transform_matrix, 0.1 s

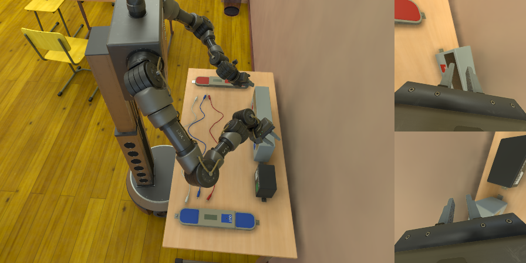R 596 -278 261, 74 -17 -65, -67 -30 -68, 28. L 569 133 214, 73 13 -67, 61 -54 57, 29. Base. Camera 197 -904 1248, 4 58 -81, 100 -7 0
right matrix: 0.075 -0.667 0.742 0.596 -0.938 -0.299 -0.173 -0.278 0.337 -0.683 -0.648 0.261; gripper: 0.028
left matrix: 0.289 0.614 0.735 0.569 0.832 -0.541 0.125 0.133 0.474 0.575 -0.667 0.214; gripper: 0.029
base: 0.000 0.000 0.000

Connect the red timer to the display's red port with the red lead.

right matrix: -0.036 -0.774 0.632 0.568 -0.938 -0.191 -0.288 -0.308 0.343 -0.604 -0.720 0.228; gripper: 0.024
left matrix: 0.219 0.720 0.659 0.548 0.849 -0.474 0.235 0.151 0.482 0.507 -0.715 0.189; gripper: 0.024
base: 0.000 0.000 0.001
